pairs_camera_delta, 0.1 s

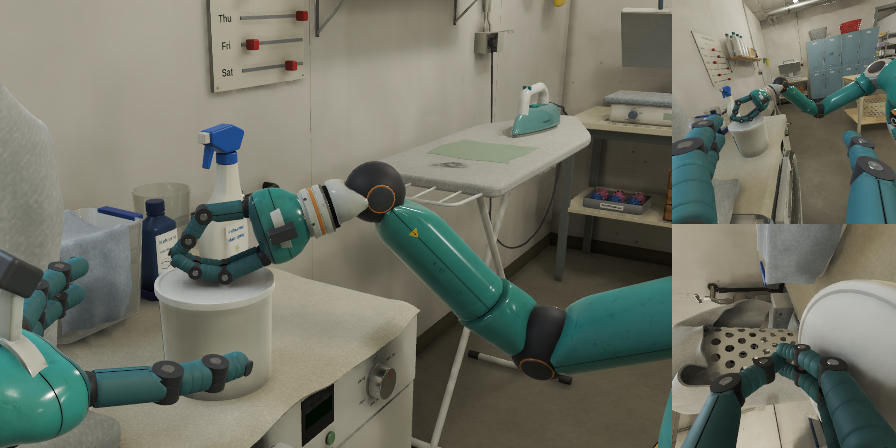R -176 37 864, -95 32 -6, 28 90 33, 0, tips 0 -6 144, 12 0 145, -12 0 145. L -135 70 526, 46 -20 87, 86 35 -37, 126, tips 0 75 145, 12 -74 147, -12 -74 147. Camera 452, 0 -96 -30

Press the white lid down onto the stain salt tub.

R: position x=-1 y=+4 z=+2 rotation rx=-0.5 ry=+0.0 rz=+0.4 grip=+1 thumb thumb_x=+0 thumb_y=+2 thumb_z=-1 index index_x=+0 index_y=+4 index_z=+1 middle middle_x=+0 middle_y=+6 middle_z=+1 | L: position x=-1 y=+0 z=+1 rotation rx=+0.0 ry=+0.0 rz=+0.0
